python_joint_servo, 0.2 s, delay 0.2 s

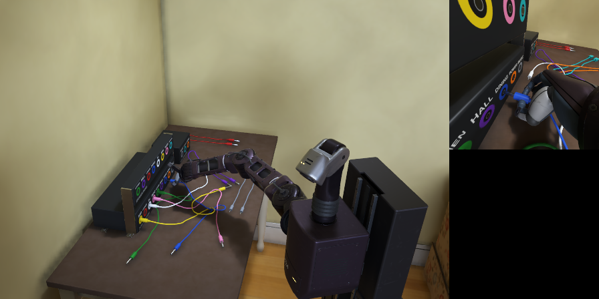R joints 57 84 -86 53 51 -39 129, 361 -764 32, 51 -25 -82, -43 -90 0, 3, tips 15 27 90, 16 48 92, 5 38 52, -9 36 47, -19 35 42. Torso joints 578. Base. Camera 488 798 1054, -19 -85 -48, -98 21 1
arm.servo_j([0.987, 1.462, -1.501, 0.917, 0.882, -0.688, 2.257])
arm.gripper.move(0.003)
arm.move_thumb(0.015, 0.027, 0.090)
arm.move_index(0.016, 0.048, 0.092)
arm.move_middle(0.005, 0.038, 0.052)
arm.move_ring(-0.009, 0.036, 0.047)
arm.move_little(-0.019, 0.035, 0.042)
torso.move(0.578)
base.move(0.000, 0.000, 0.000)

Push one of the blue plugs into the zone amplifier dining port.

arm.servo_j([1.001, 1.431, -1.489, 0.884, 0.870, -0.713, 2.261])
arm.gripper.move(0.000)
arm.move_thumb(0.016, 0.040, 0.084)
arm.move_index(0.018, 0.035, 0.084)
arm.move_middle(0.005, 0.038, 0.053)
arm.move_little(-0.018, 0.035, 0.043)
